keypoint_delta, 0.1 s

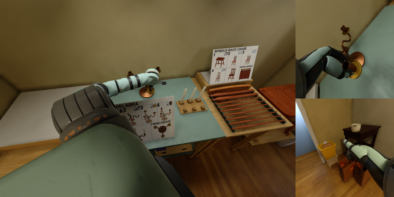R 646 449 -482, 56 67 49, 65 0 -76, 0, tips 54 81 67, 19 68 88, 4 70 94. L 21 584 595, -2 100 2, 9 2 -100, 24, tips 13 -20 105, 20 -56 105, 5 -57 106. Base. Head 54 50. Camera 786, 0 77 64, 100 0 0

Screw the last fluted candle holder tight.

R500500500500500501500500501t500500500i500500500m500500500 L499500500487500516516501483t500490498i500504499m501505498 B500500500 E500500
